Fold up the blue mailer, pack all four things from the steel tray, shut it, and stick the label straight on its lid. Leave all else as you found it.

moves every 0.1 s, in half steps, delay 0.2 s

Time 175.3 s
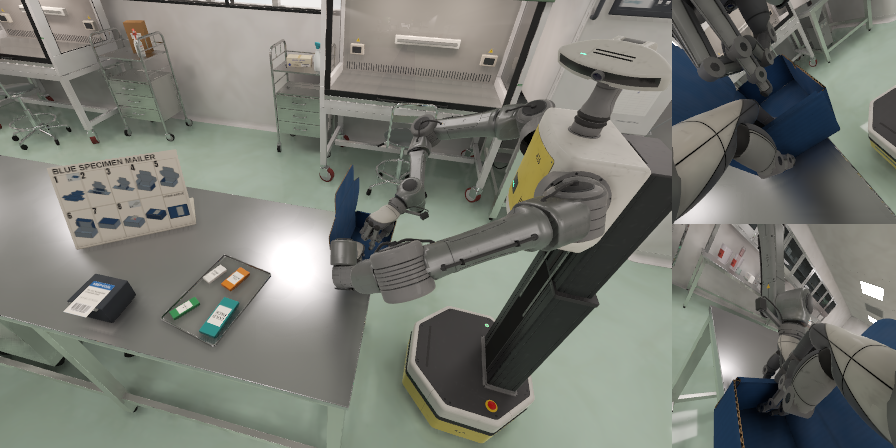C542 R535695441466591474428458445000t522548587i519548633m507547581r489544572e596645549 L524721437503600507471507405008t517461634i525437635m506436634r489434631e536619348

R529482551i500502501
R512492521
hold
Li500502499
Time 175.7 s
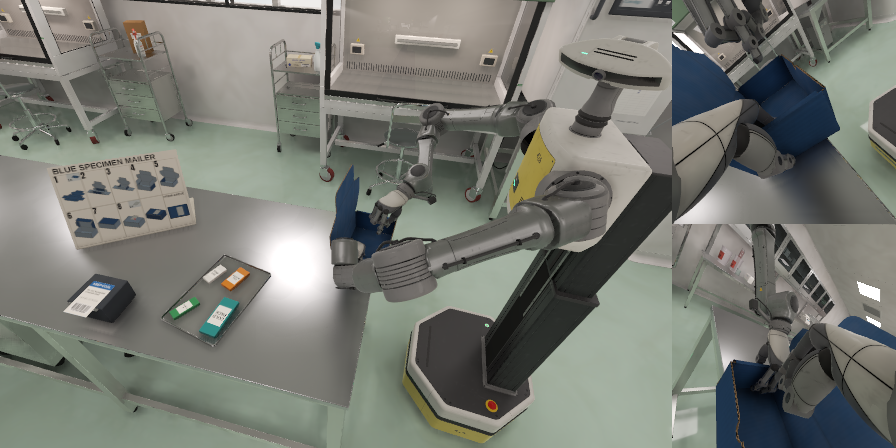C542 R542691453466590474428457445000t523548587i519551634m507547581r489544572e605638561 L524721437503600507471507405008t517461634i525437635m506436634r489434631e536619348

hold
hold
Li499502500
R504498498
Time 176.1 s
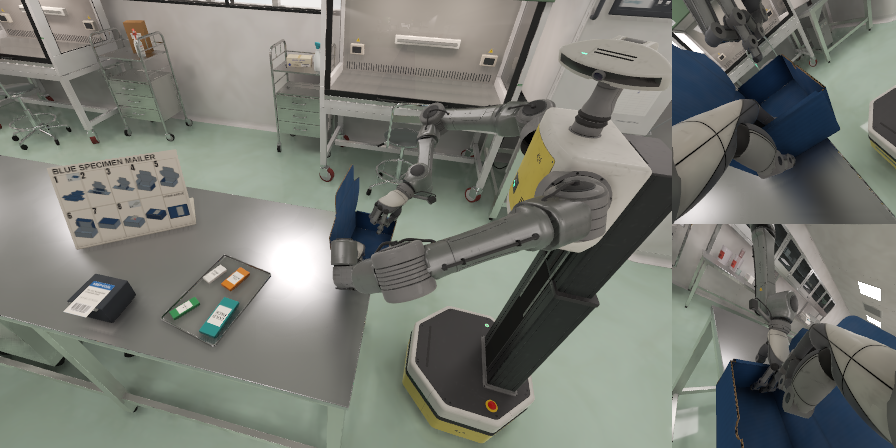C542 R542691453466591474428458445000t523548587i519551634m507547581r489544572e606638561 L524721437503600507471507405008t517461634i525437635m506436634r489434631e536619348

hold
Lm500501500
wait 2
R526486536501510497500 Lt500494498i500504499m500502500r500501500
R549472574502520495500e553466550 Lt502480492i499512495m500506498r500503499
R560466587504522494500e564458556 Lt504466483i497520491m500510496r500505498
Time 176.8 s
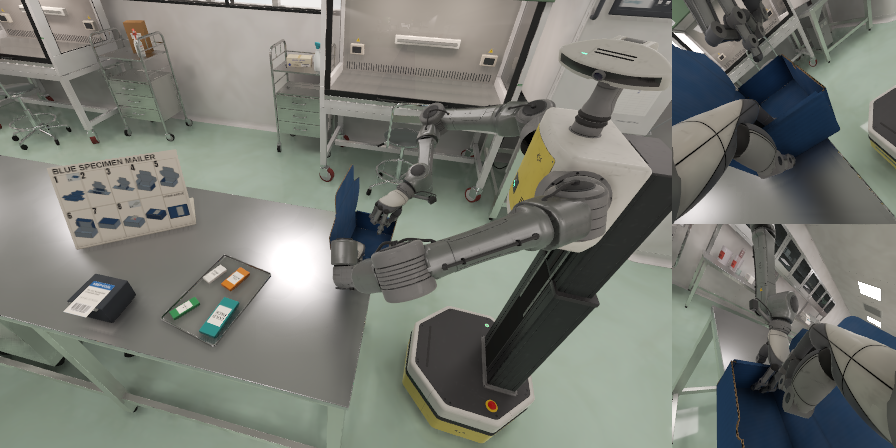C542 R542691453466591474428458445000t523548587i519551634m507547581r489544572e605638561 L524721437503600507471507405008t517461634i524438635m506436635r489434631e536619348

R560468587505522496500e570458553 L504496500t505459477i496524488m500512494r500506498
R555472587503520496500e579454553 L502486499t505460477m499512494
R551474588502518495500 L500474500t505461478i496525488m499513494
R552474590502516495500 L500466500t505461478
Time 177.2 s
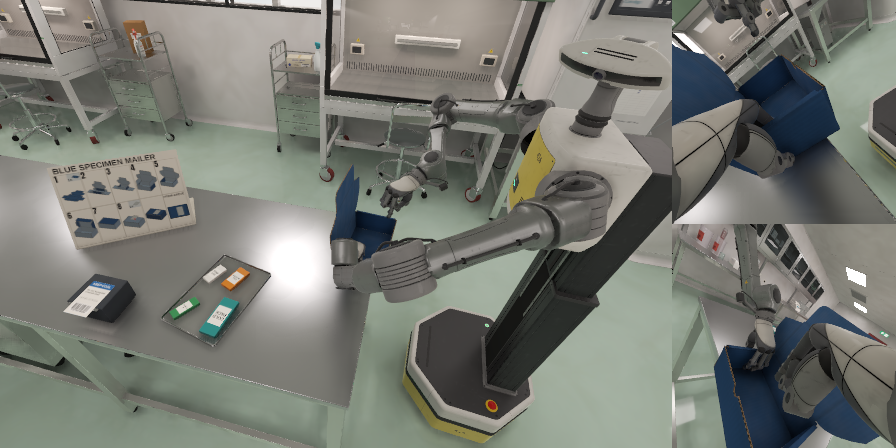C542 R554684470466592482419461456000t523548587i519551634m507547581r489544572e619630573 L524721437503600507471507405003t517458633i524439635m507438635r489437630e536619348

R552476590503516496500e596438538 L504464500t505461478i496526487
R551478588503516496500e573394527 L504462500t505461478e497488499
R549478583501514497500e547362515 L502464499t505462478m499513493r500505498e496474500
R530484552501510497500e527404505 L498476496t504462478
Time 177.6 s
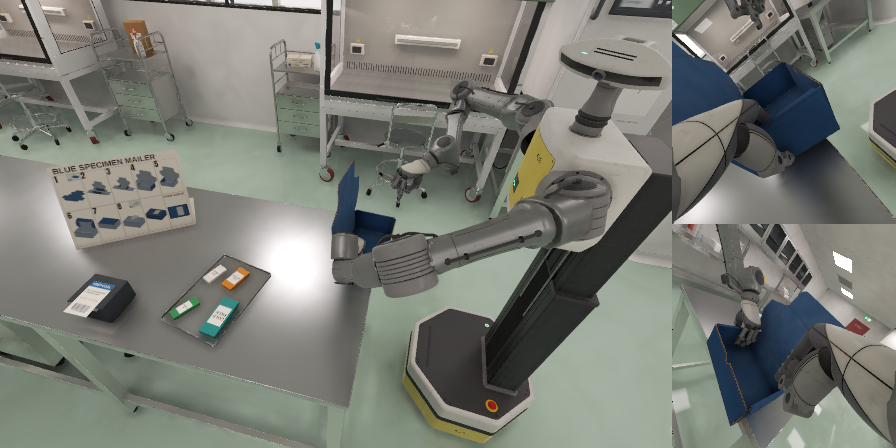C542 R565679490467593487413464466000t523548587i519551634m507547581r489544572e640619582 L524715437503600507471507405003t517457633i525439635m507438635r489437631e536614347

R511494519e507462501 Lt504462478i496527486
Lt504463478
Lt504463479
R502500499 Lt504463478
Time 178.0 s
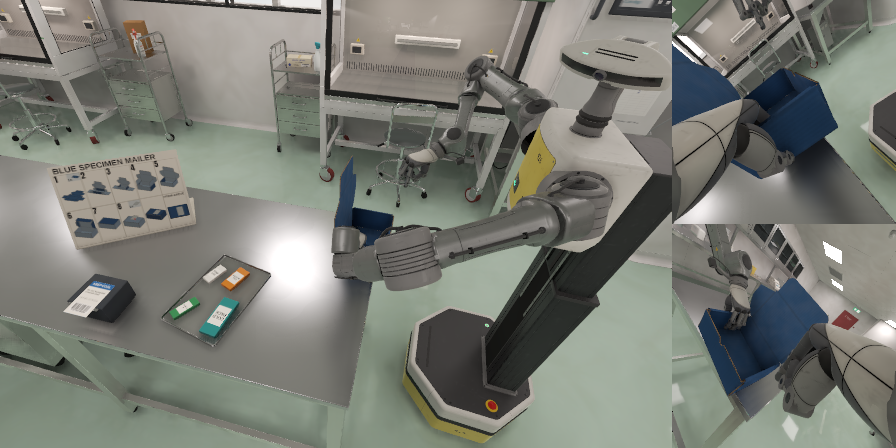C542 R571676502467594490410465473000t523548587i519551634m507547581r489544572e648600584 L524710437503600506471507405003t517457633i524438635m506438635r489437630e536610346

Lt504463479
L504496498t504463479m499514493
R503500496 L505496496t504463479
Lt504463479
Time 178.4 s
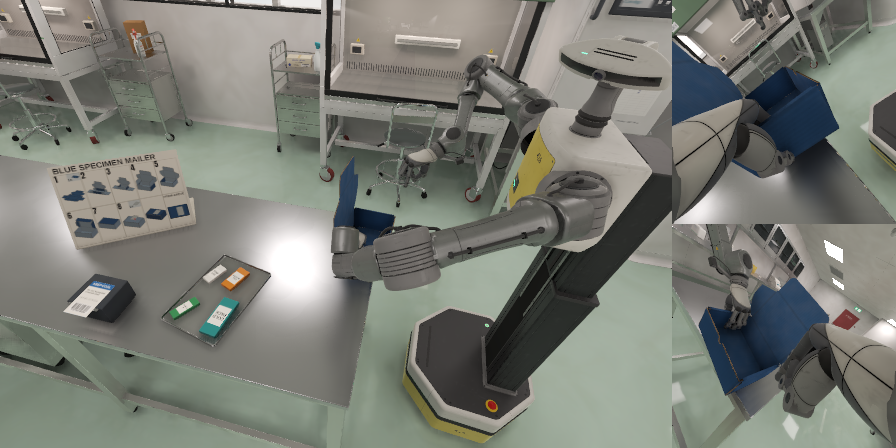C542 R571676502467594490410466473000t523548587i519551634m507547581r489544572e647599584 L524710437503600506471507405003t517457633i526438635m507438635r489437631e536610346

Lt504463479
Lt504463479
Lt504463479
R496498506 L502494499t504463479
R478498533502502495500 L502476499t504463479
